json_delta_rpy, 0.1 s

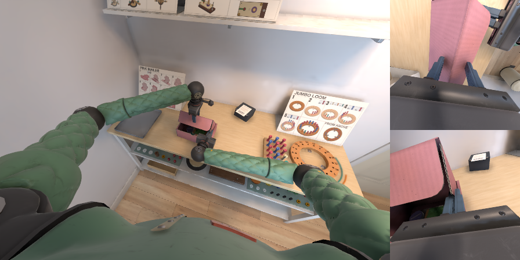R 699 -15 109, 94 -27 -19, -28 -96 -2, 2. L 733 87 190, 7 -1 -100, -97 25 -7, 51. Head 8 50. Camera 140 12 799, 63 9 -78, 14 -99 0

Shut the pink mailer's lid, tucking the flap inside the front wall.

{"right": {"position": {"x": 0.0, "y": -0.1, "z": 0.0}, "grip": 0.00}, "left": {"position": {"x": 2.7, "y": -1.3, "z": -1.3}, "rotation": {"roll": -1.0, "pitch": -4.2, "yaw": 0.0}, "grip": 0.33}}
